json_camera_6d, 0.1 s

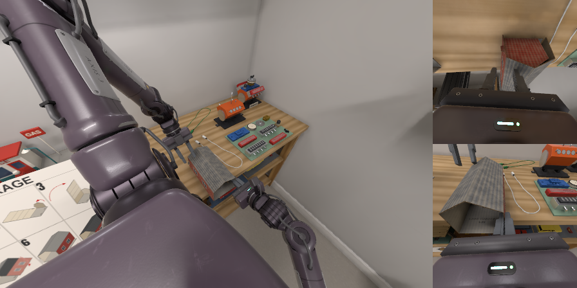R 72 149 604, -48 -28 83, 81 -51 29, 1. L -118 58 618, 41 83 37, 81 -52 28, 36. Base. Head 53 47. Camera 590, 0 -69 -73
{"right": {"position": [0.072, 0.149, 0.604], "rotation": [-0.344, -0.812, -0.471, 0.808, -0.512, 0.293], "gripper": 0.001}, "left": {"position": [-0.118, 0.058, 0.618], "rotation": [-0.430, -0.183, 0.884, 0.806, -0.520, 0.284], "gripper": 0.036}, "base": [0.000, 0.000, 0.000], "head": [0.917, 0.812]}

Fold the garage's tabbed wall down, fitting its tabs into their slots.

{"right": {"position": [0.067, 0.153, 0.602], "rotation": [-0.228, -0.883, -0.410, 0.810, -0.406, 0.424], "gripper": 0.000}, "left": {"position": [-0.119, 0.059, 0.620], "rotation": [-0.438, -0.184, 0.880, 0.806, -0.514, 0.294], "gripper": 0.036}, "base": [0.000, 0.000, 0.000], "head": [0.915, 0.812]}
